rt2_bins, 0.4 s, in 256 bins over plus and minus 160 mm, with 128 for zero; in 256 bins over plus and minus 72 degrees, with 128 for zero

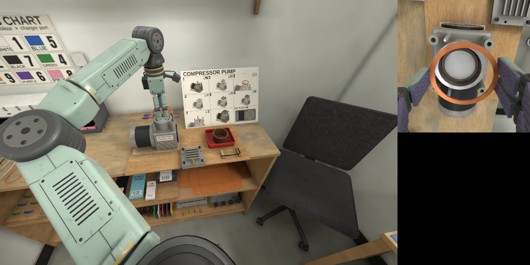R 773 28 207, -1 0 -100, -100 -3 1, 78. Base. Head -11 42. Camera 238 -16 553, 72 -15 -67, -20 -98 0

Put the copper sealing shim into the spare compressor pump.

0 131 131 125 128 128 123 109 128 128 128 128 128
